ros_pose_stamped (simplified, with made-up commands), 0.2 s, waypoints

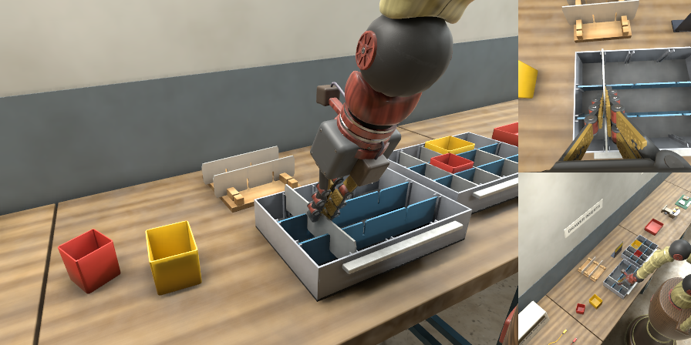R 472 -8 79, 46 -8 -89, -17 -98 0, 2. Camera 143 322 369, 75 -50 -43, -57 -82 -5
pose: {position: {x: 0.4722, y: -0.0081, z: 0.0793}, orientation: {x: 0.967, y: -0.085, z: 0.238, w: 0.022}}
gripper: {position: 0.0023}

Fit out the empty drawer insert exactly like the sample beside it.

pose: {position: {x: 0.4725, y: -0.0082, z: 0.0626}, orientation: {x: 0.968, y: -0.092, z: 0.232, w: 0.024}}
gripper: {position: 0.0000}
